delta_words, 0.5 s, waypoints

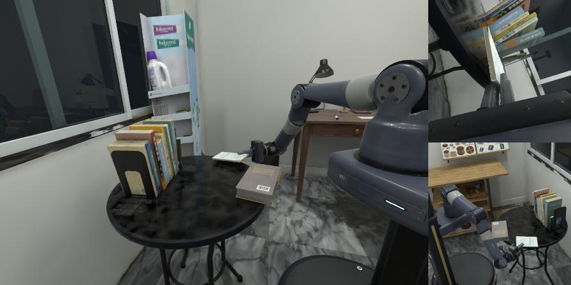R 118 364 904, -95 2 -32, -5 -100 7, 6. Base. Camera 390, -1 31 95, 100 4 0

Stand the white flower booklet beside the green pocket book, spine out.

R left 50 up 81 near 24 tipnear 26 cw 11 tipright 20 close 6 B500500500
